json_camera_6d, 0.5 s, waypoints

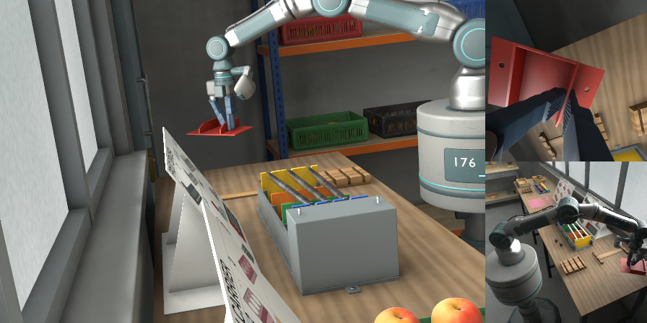R -40 -115 1882, 11 96 25, 86 4 -51, 3. Base. Camera 1343, -11 -96 -24
{"arm": {"position": [-0.040, -0.115, 1.882], "rotation": [0.502, -0.267, 0.823, 0.859, 0.037, -0.511], "gripper": 0.003}, "base": [0.000, 0.000, 0.000]}

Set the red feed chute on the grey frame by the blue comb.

{"arm": {"position": [-0.041, -0.125, 1.880], "rotation": [0.555, -0.265, 0.788, 0.825, 0.054, -0.563], "gripper": 0.000}, "base": [0.000, 0.000, 0.000]}
